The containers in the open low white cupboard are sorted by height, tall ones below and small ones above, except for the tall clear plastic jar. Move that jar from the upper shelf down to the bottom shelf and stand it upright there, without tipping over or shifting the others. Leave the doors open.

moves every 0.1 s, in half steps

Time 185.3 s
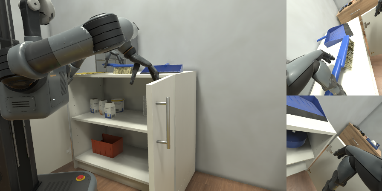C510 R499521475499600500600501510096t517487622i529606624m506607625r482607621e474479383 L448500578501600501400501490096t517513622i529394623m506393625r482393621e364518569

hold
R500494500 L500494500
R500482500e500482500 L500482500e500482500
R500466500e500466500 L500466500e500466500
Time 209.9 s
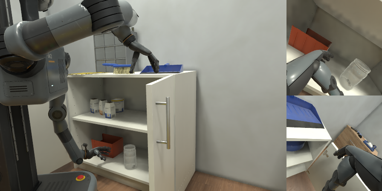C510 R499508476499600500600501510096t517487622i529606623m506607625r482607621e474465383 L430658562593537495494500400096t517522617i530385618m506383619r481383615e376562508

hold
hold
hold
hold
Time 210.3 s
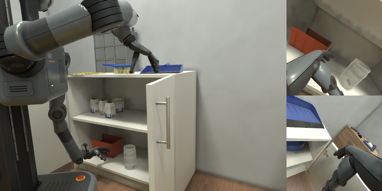C510 R499508476499600500600501510096t517487622i529606623m506607625r482607621e474465383 L430658562593537495494500400096t517522617i530385618m506383619r481383615e376562508

hold
hold
hold
hold
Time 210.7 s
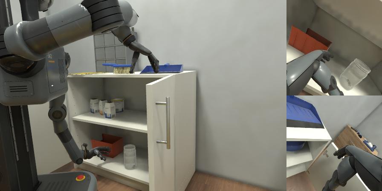C510 R499508476499600500600501510096t517487622i529606623m506607625r482607621e474465383 L430658562593537495494500400096t517522617i530385618m506383619r481383615e376562508

done
